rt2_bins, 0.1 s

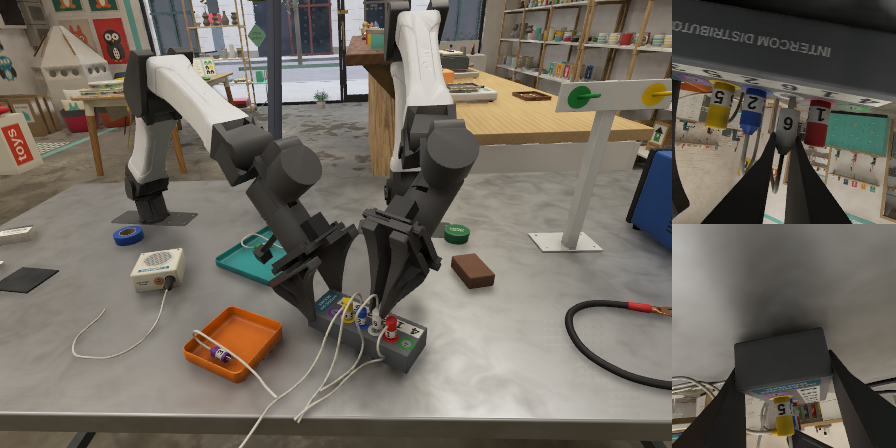R 359 182 828, 28 59 -76, -90 44 1, 60. L 409 271 871, 71 -46 -54, 54 84 -1, 13. Camera 787 292 1188, -87 -17 -46, -17 98 -4

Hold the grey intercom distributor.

0 128 128 128 128 128 128 86 128 127 128 127 128 127 246
